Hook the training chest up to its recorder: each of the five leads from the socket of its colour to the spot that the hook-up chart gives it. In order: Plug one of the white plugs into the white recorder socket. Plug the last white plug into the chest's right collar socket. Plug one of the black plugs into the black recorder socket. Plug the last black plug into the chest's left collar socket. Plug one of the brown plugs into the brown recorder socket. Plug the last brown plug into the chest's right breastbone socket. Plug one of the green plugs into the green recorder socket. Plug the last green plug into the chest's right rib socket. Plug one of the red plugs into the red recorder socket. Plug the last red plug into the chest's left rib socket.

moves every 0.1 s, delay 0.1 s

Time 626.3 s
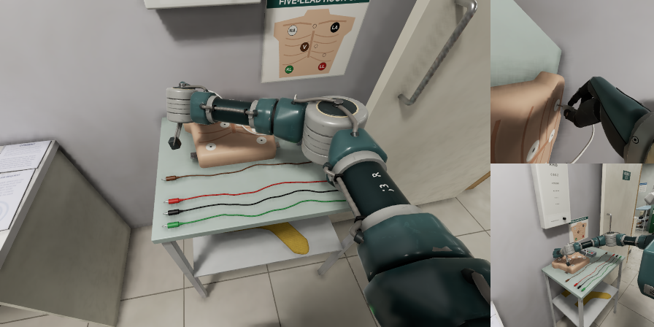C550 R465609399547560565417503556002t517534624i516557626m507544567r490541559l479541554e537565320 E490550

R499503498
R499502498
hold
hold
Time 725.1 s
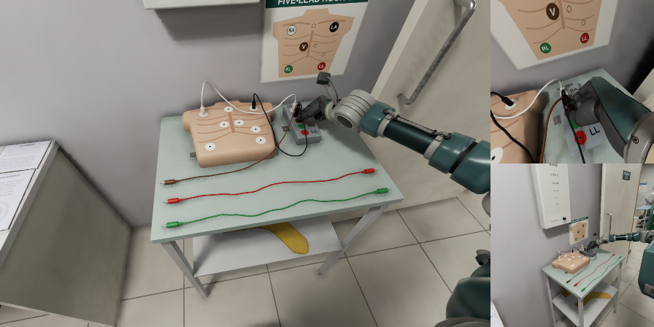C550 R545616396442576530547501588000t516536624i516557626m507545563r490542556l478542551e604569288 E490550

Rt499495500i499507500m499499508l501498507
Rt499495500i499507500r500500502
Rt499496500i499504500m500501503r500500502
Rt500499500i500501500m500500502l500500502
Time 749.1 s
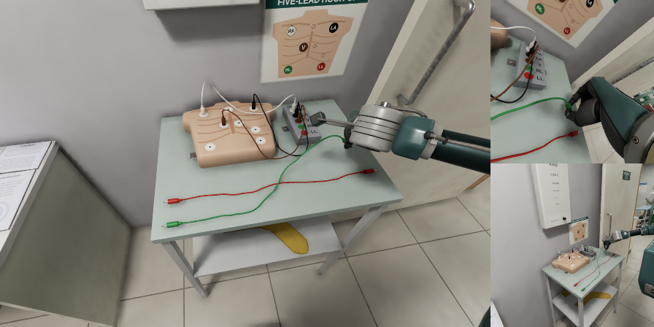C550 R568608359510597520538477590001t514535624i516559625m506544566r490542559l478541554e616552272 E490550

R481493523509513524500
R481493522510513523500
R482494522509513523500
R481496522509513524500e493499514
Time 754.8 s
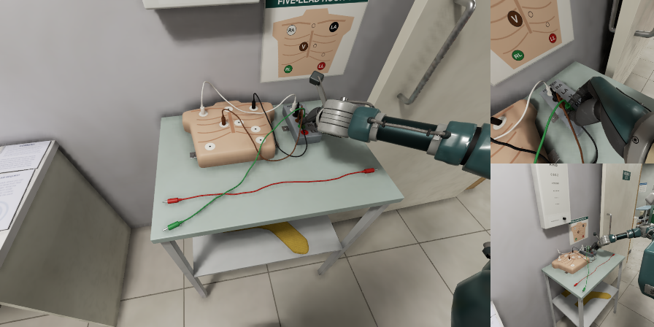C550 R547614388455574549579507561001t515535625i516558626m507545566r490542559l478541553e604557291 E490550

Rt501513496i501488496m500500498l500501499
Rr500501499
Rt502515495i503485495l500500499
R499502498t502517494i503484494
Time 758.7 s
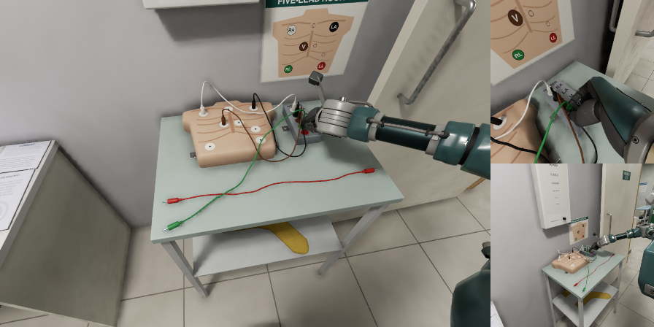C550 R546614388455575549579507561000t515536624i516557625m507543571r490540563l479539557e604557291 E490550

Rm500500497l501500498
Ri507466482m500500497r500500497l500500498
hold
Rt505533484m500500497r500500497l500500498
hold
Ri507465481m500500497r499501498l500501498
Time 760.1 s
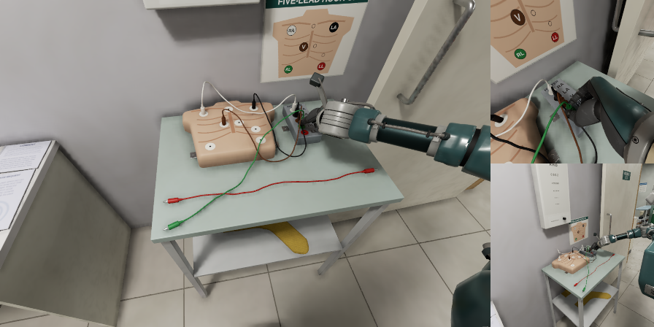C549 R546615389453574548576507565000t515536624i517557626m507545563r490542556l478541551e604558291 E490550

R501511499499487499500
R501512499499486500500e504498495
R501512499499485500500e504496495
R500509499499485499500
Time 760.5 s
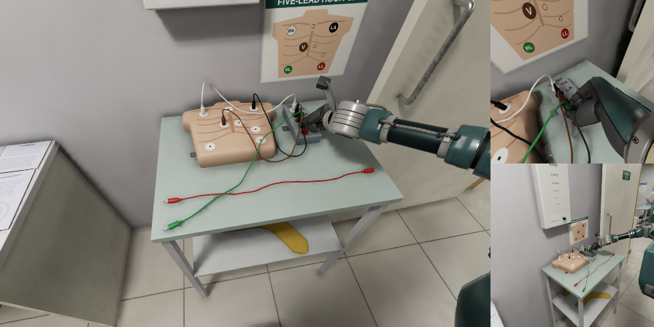C549 R547617389445574539563507577000t516536624i517557626m507545562r490543556l478541551e606557289 E490550

R500509499499487499500
R499509498499489499500
R499508498499493499500
hold
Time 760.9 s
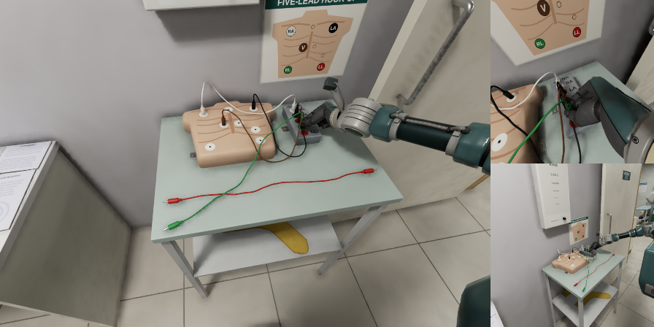C549 R547617389439574529549506587000t517536624i517557626m507545562r490543556l478541551e607556288 E490550

hold
R498508497499499500500
hold
hold
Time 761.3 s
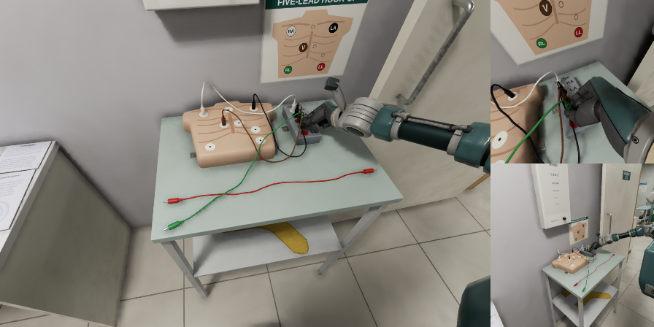C549 R547617389438574528547506588000t517536624i517557626m507545562r490543556l478541551e607555287 E490550

hold
R499502498
R499497499
R499496499
Rt504534484
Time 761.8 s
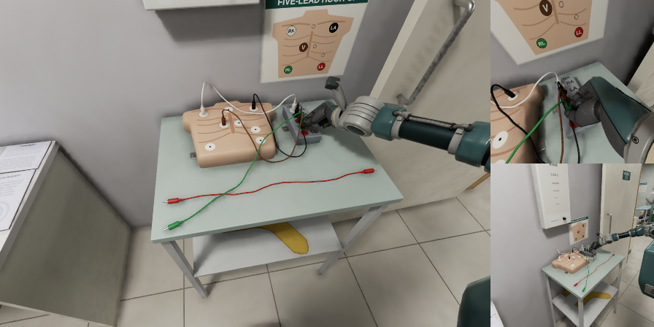C550 R547616389439574527547507588000t516536624i516557626m507545562r490543556l478541551e607555287 E490550

R499498498t503526489i505474487m500500502r500499502l500500501
R499499498t501508497i501492496m499499507r500499503l501497503
Rt500496500i500505499m499499507r500498508l501498507
Rt499494500i499506499m500499509r500499505
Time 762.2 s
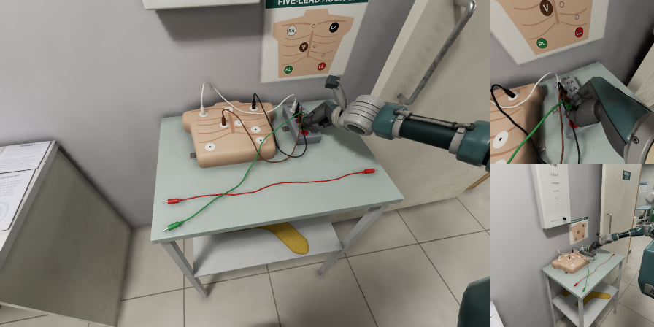C550 R547616388439574527547507588001t515536624i516558626m507545565r490542557l478541552e607555286 E490550

Rt499494501i499506500
Rm500499504r500500502l500500502
R499500499t500499500i500501500
Ri500499500r500500502l500500501
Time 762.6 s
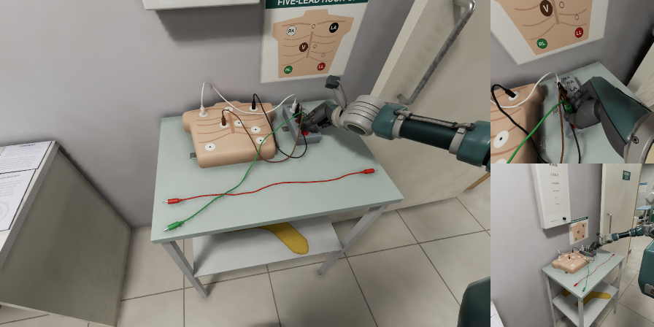C550 R547616388439574527547507588009t515530625i515564625m506543574r490541563l479539559e607555286 E490550

Rr500500502
hold
R500496498
R502490497
R506480496
R509469493500500499500
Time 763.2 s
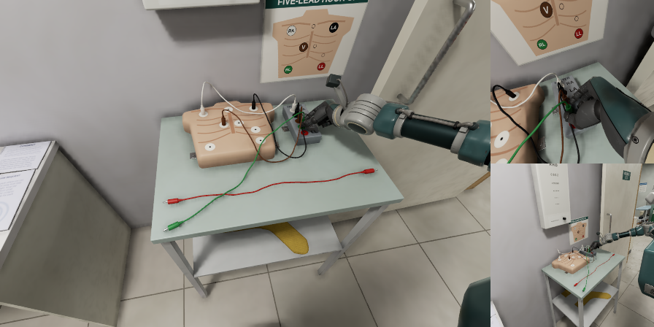C550 R547615388439574527547507588008t515530624i515563625m506543574r490541566l479539559e608554286 E490550

R505459486500498499500
R495454475500494499500
R480463465500490499500
R464481460501487499500e506494487
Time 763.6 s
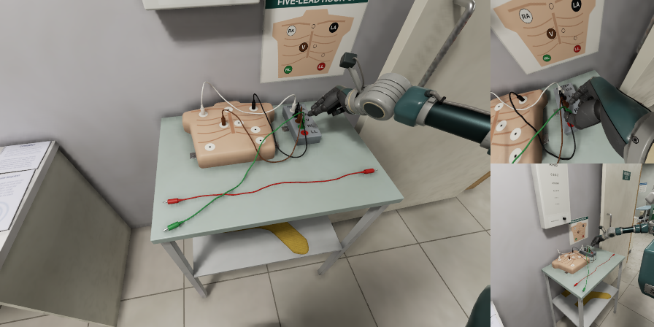C550 R549599382438575525544507590008t515530624i515563625m506543574r490541566l479539559e612550279 E490550

R453498459501485499500
R449505460501484499500
R449507460501484499500
R450508460501484499500
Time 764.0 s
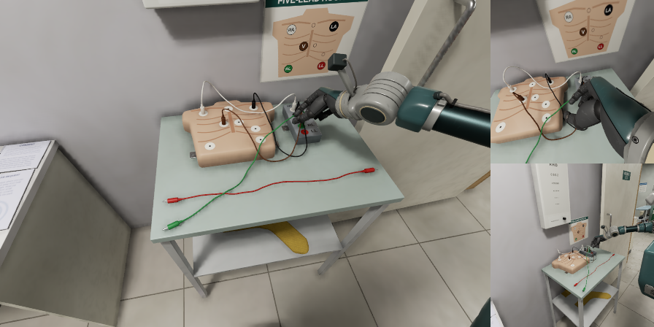C550 R532595366436576513525505597008t515530624i515563625m506543574r490541566l479539559e614548276 E490550

R450508459501484500500
R449509459501484500500e490499516
R449509460501484499500
R449509461501484499500
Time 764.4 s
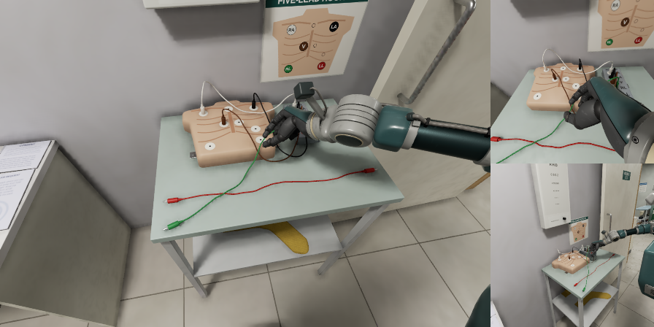C550 R511599349435576499503503600008t515530624i515563625m506543574r490541566l479539559e611549281 E490550

R450509460501484499500
R450509459501484499500e477504528
R450510459501484499500
R449512460501484499500
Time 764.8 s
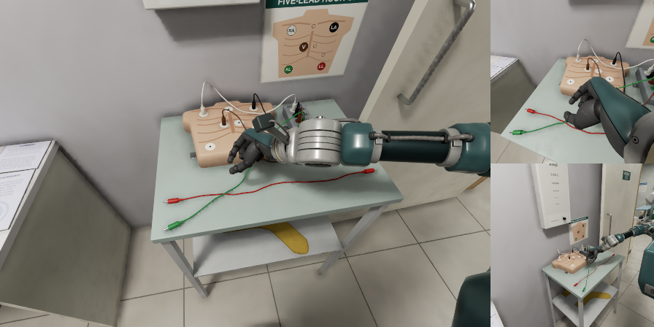C550 R490603332438577486479501598008t515530624i515563625m506543574r490541566l479539559e603550292 E490550

R450516461501485499500
R452522462501486499500e459516531
R459525467501490500500e463522524
R468526474501494500500e470527516
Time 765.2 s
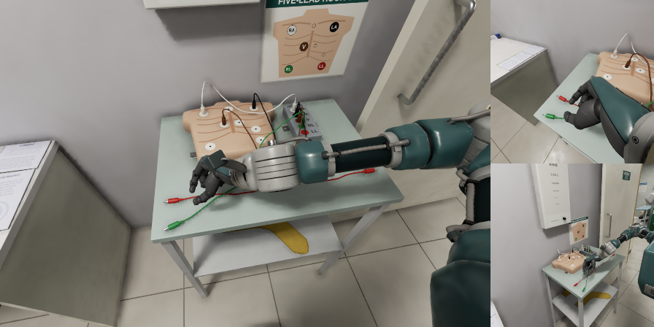C550 R469610315444579474458501591008t515530624i515563625m506543574r490541566l479539559e587556306 E490550

R478522482e479526509
R486516488e486519505
R492510493e493512502
R496505496e498505501
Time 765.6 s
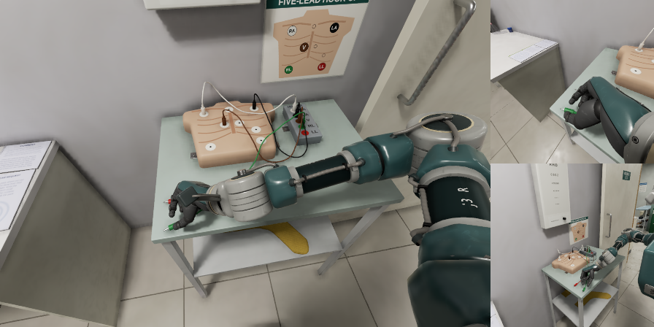C550 R459619307446579471453500588008t515530624i515563625m506543574r490541566l479539559e577566311 E490550

hold
hold
hold
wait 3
R499506502
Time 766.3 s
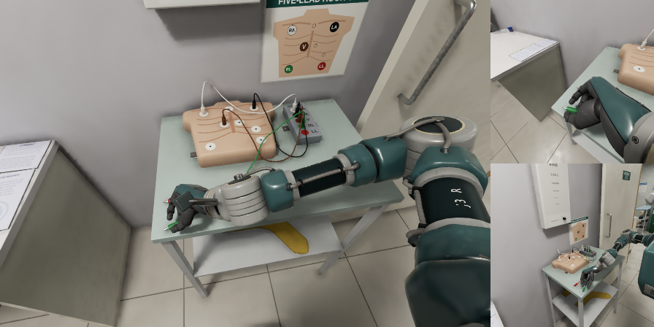C550 R458620306446579471454500589008t515530624i515563625m506543574r490541566l479539559e576567312 E490550

R499511505
R499515505
R499514503
R499512500
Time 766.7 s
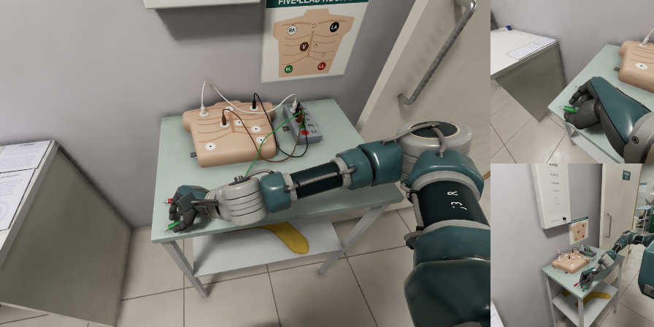C550 R458625308446579471453500589008t515530624i515563625m506543574r490541566l479539559e576569311 E490550

R500508499501500500500t500502500i500498500
R500505499t500504500i500496500
hold
Rt499504500i501495500
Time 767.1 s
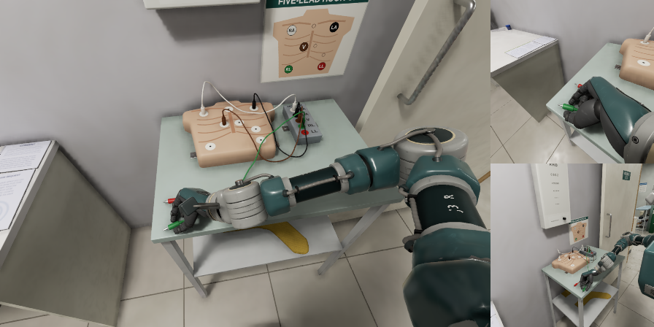C550 R458627309445579472453499588006t516532624i515562625m506543574r490541566l479539559e576572311 E490550

Rt498504500i500495500
Rt498504500i500495500
Rt498503500i500499500
Rt499504498i501495498
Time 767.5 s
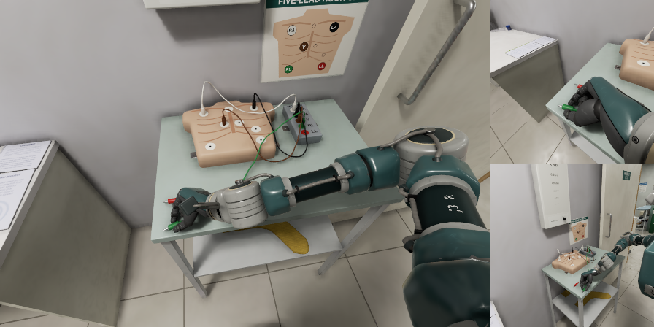C550 R458627309445579472453499588002t517534625i516559626m506543574r490541566l479539559e576572311 E490550

Rt499508497i501490496m500500498r500500498l500500498
Rt499511496i502487495m500500497r500500497
Ri502489496m500500497l501500497
Rm500500497r500500497
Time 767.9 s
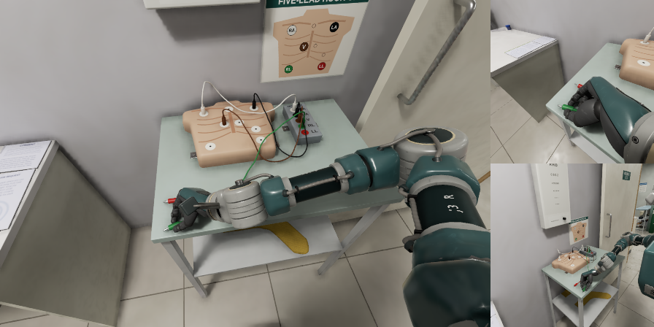C550 R458627309445579472453499588000t517535624i516557625m506543572r490541564l478539558e576572311 E490550

R499500499m500500497r500500497l501501498
R499495499m500500497l501500498
R499487498m500500497r500500497l500500498
R500479499t500507498i500493498m500500497l500500498e502482503
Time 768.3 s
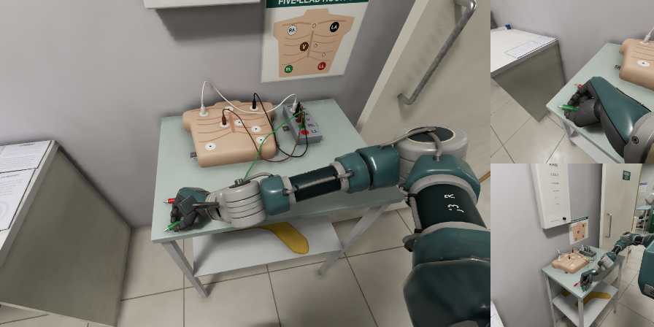C550 R458626309446579472454500589000t516535624i517557625m506543569r491541561l479540555e576572311 E490550

R503470502503501500500t501504499i500496499m500500497r499501497l500500498e505478502
R506465508506503502500m500501498r499501499l500501499e511480498
R514469519511506504500e520488491
R521477531515508505500m500500501e528499484
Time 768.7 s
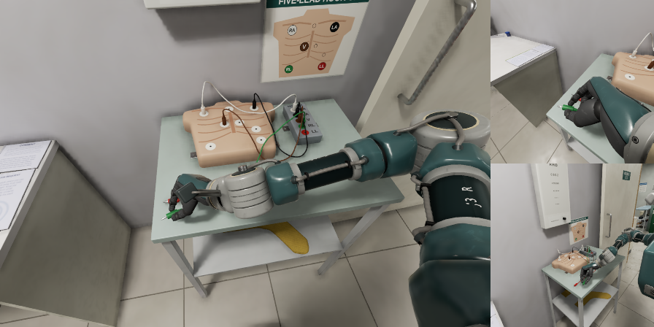C550 R460614312443579478456493590001t516535624i516558626m506544565r490541558l479540553e578564311 E490550

R526488537516508506500t501505498i501495498l500500501e532509478
R527496540516508506500e530515476
R527500541517509506500r500500501e525516477
R526500541517509506500t501507498i501494498r500501500l501500500
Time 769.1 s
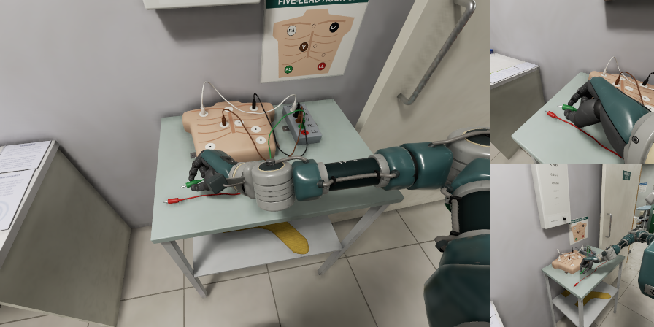C550 R471609329436577504469469590001t516535624i516558625m506544567r490541559l478541554e590566303 E490550

R526501541517509506500t501508498i501493498m500501499r500501499l501500499
R526503540516509506500t501509498i501492498m500501498r500501498l500501498
R520508534512507505500t501510497i501490497m500500497r500501498
R513512527508504503500t501510497i501489496m500500497r500501498
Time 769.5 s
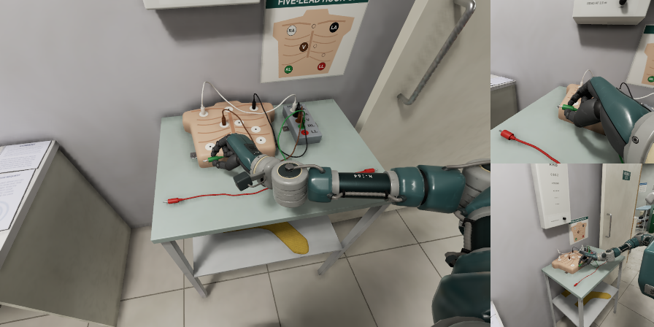C550 R482610347432567529483447583001t517535624i516558625m506545565r490542558l478541552e597575294 E490550

R505513518l500500499e498510498
R500511509t501509497i502491497
R498506503t501506499i501495499
R499503500500501500500t500504499i500496499m500500502r500499501l501500501
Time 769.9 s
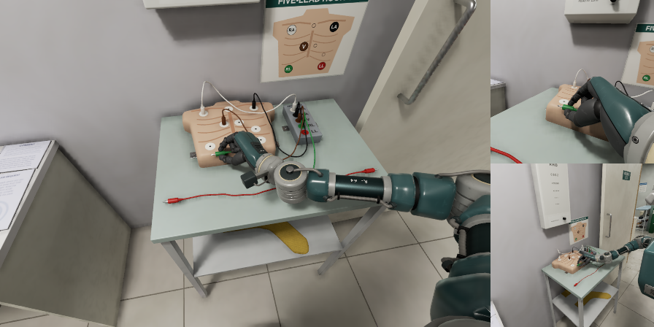C550 R484615354431565533485443581001t517535624i516557625m507545563r490543556l478541551e597580292 E490550

Rr500499502
Rm500500503l501499502
Ri501495498r500500502
R499499499
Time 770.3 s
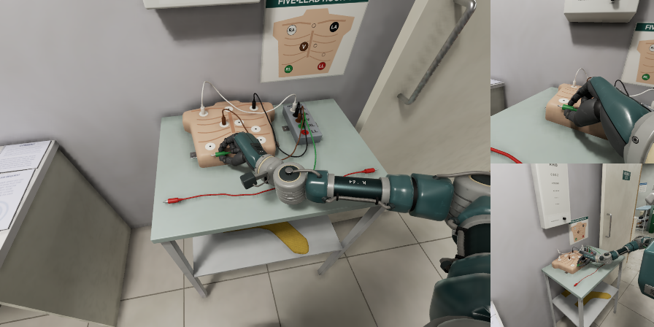C550 R484615354432565534486443581001t517535624i516558626m507545565r490542558l479541553e596580293 E490550

hold
hold
hold
R499500501t500504499i500496499m500499501l500500501
R499501503r500499501
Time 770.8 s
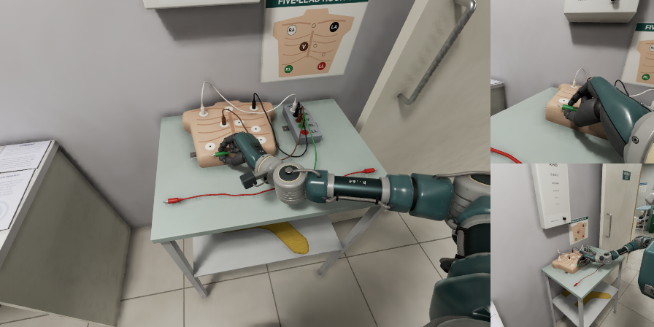C550 R484615354432565534486443581002t517535624i516558625m507545566r490542559l479540553e596580293 E490550

R499503503m500499502
R499503502m500500501
R499503501
R500503502
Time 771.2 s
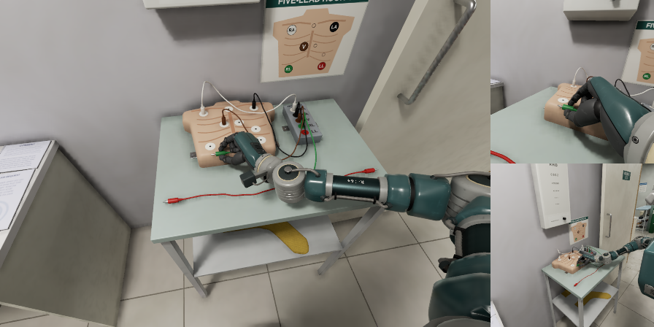C550 R484616356432565534486443581001t517535624i516558625m507543568r490541560l478540554e596581293 E490550

R500504502
R500505503
R500505503i500497499
Rl501500501
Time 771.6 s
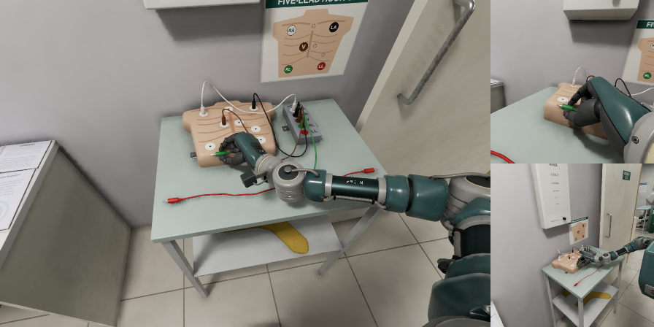C549 R484617357431564534486443581002t518534625i516557625m507544568r490541560l478540554e596582293 E490550

Rm500500501r500500501
Rt498505499
hold
hold
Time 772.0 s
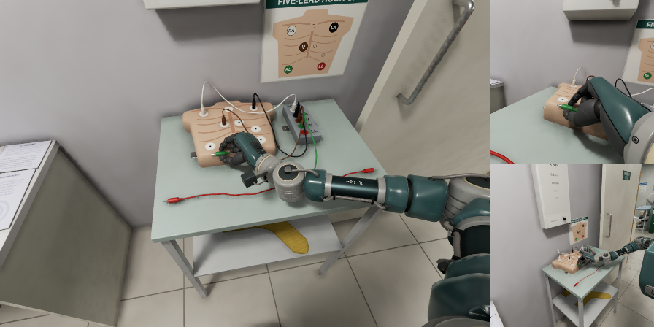C549 R484617357431564534486442580002t518533625i516557625m507544568r490541561l479540555e595582293 E490550

hold
R501501500t498507498i501495499
R501495497t499511496i502491497m500500499r500500499l500500499
R500486493500500497500t499512496i502489496m500500497r500501497l500500498
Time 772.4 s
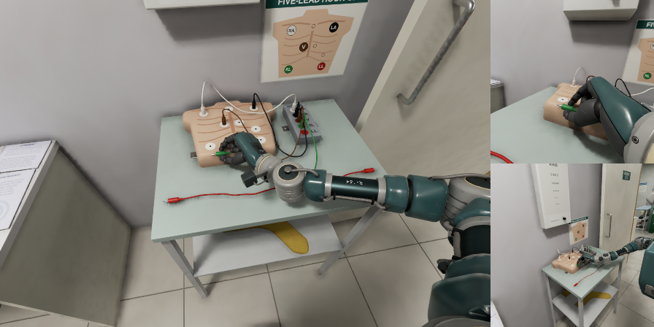C549 R485617357431564534486442581003t517533625i516557625m507544569r490541561l479540555e596582293 E490550

R498478488502500493500t500510497i501490497
R495477488503500485500t500506498i500494498m500500497l500501498e499467514
R493481492504500477500t500505499m500501499e490461522
R491485496505499473500t500507499i501493498e485462524
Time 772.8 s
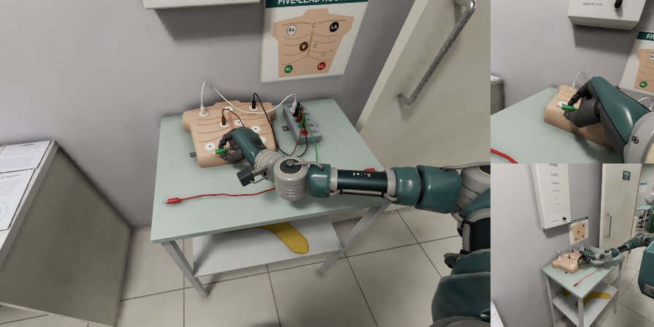C550 R484610353439571536480443580002t516534624i516557625m507544566r490542558l479541553e596574295 E490550

R491488497505499472500t501506499i501495499e480464524
R490488498505499472500m500500501l500500501e473463525
R489489499505500471500t501507498i501494498r500500501
R488490500505500471500t501508497i501492497
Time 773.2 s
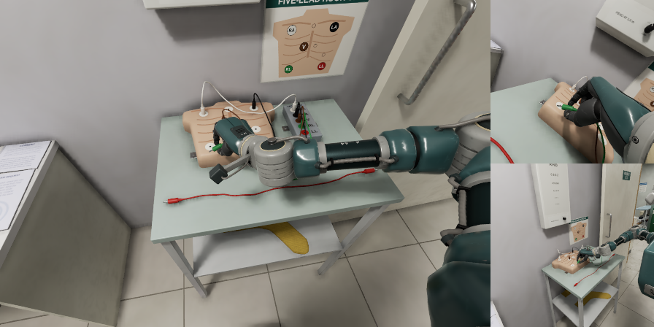C550 R482605353470586541458450576003t516534625i516557626m507545565r490542558l478541553e588558306 E490550

R487492501506500472500t501509497i501491497m500500499r499500499l500500499
R486493503506499472500t500508498i501493498m500500498e455471519
R486495504505499472500t500505499i501495499m500500499r500500499e453472516
R486496505505500472500t500506499i501494498m500500501r500500501l501500501e451475513
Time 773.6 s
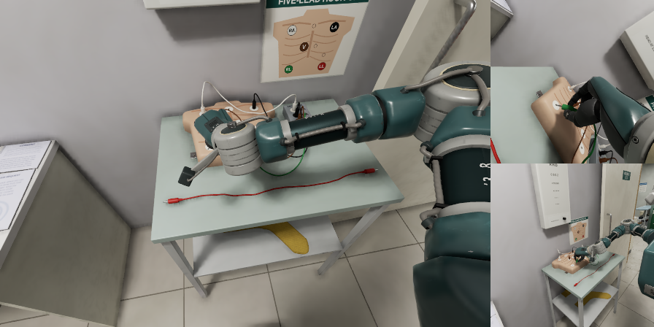C550 R479602354506588548440465572002t517534624i516557626m507545565r490542558l478541553e571546315 E490550

R486498505505500473500t501505498i501495498e450478509
R486499506505500473500l501499501
R487502507505500473500r500500501
R491508508504500479500t500506499m500499501
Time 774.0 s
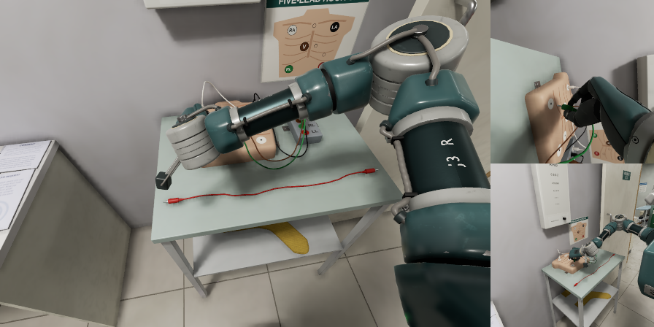C550 R475600357539575553430487570003t517533624i516557625m507545566r490542559l479541553e550535319 E490550

R495513510503500486500l500500501
R500514508502500493500
R502512505
R502508502
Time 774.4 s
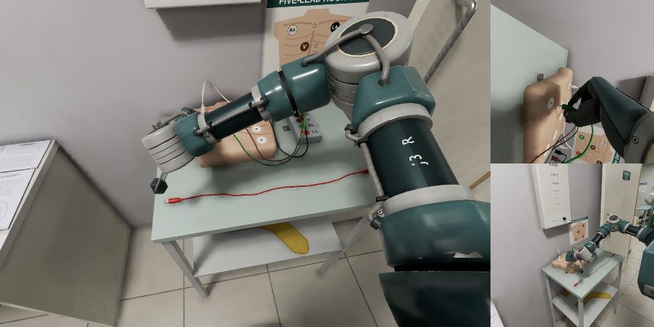C550 R474604361555562556429500570002t517533625i516557625m507544567r490542559l478540554e539536320 E490550

hold
R500501499
hold
hold
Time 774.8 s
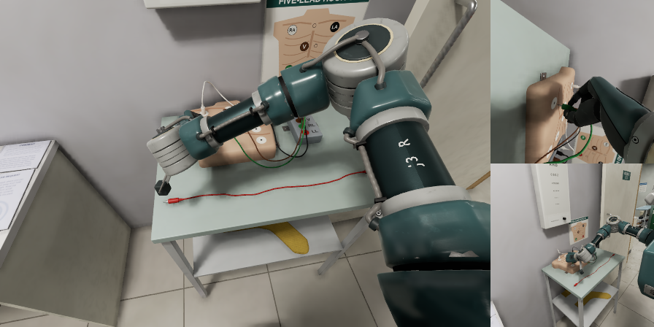C550 R474606362555561556429500570002t517534625i516557625m507544567r490542560l478541554e539538320 E490550

R499499499
hold
hold
hold
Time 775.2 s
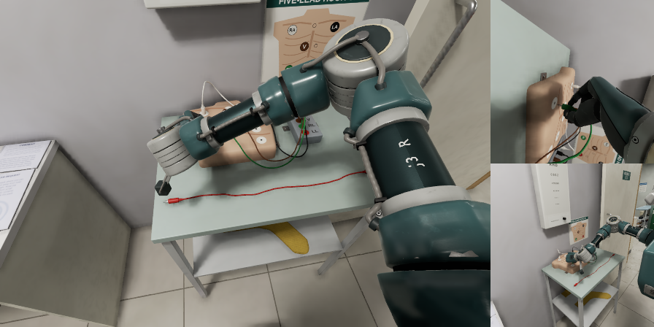C550 R474606362555562556428500570002t517534625i516557625m507544567r490542560l478541554e539538320 E490550

hold
R498502500500500498500t500507498i501493498
R498504501t500509497i501491497m500501499r500500499l501500499e496506501
R498505501500500498500m500501498r500501498l500501498e500512502
R499504500t501509497i502490497m500500497r500501497e503513502
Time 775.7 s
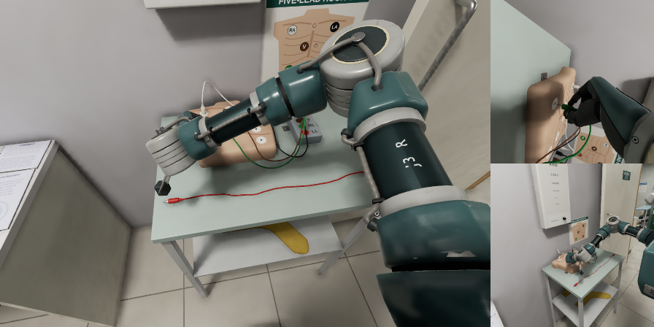C550 R474607362556561556429501570002t517534625i516557625m507544567r490542559l478541554e538539320 E490550

R500504499m500500497l500501498
R500504499
R499503499
hold
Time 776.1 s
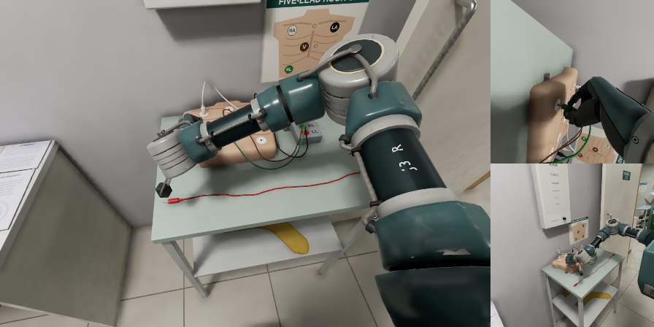C550 R474609363557560556429502570002t518534624i517557626m507544564r490543557l478542552e539542321 E490550

Rt500510497i501489496r500500499l500500499
Rt501513496i502488495
Rt501515495i502486494
Rt502517495i503484494
